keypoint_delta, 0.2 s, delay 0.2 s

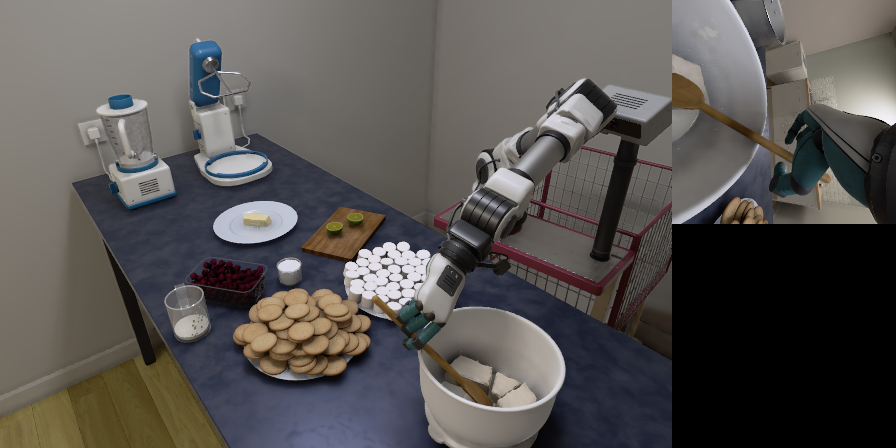R 81 565 603, -64 76 10, -22 -6 -97, 19, tips 18 23 107, 18 69 108, 6 44 66, -10 42 58. Camera 739, -3 51 86, 100 5 0

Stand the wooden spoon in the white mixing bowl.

R526466495503500511498499491t499494500i498509500m500500508r500498507
